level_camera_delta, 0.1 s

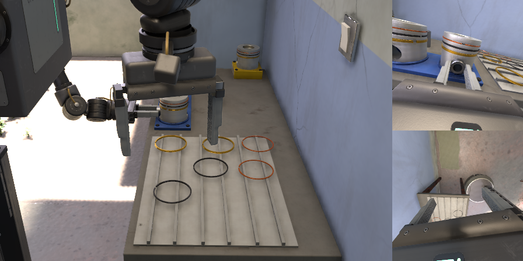R -30 290 510, 0 100 0, -96 0 -27, 110. L -132 667 1380, 100 0 1, 1 0 -100, 33. Base. Camera 700, 1 47 88, 100 -2 0

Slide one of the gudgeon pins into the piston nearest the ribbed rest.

R504501500500500500500 L515500499500500500485 B500500499
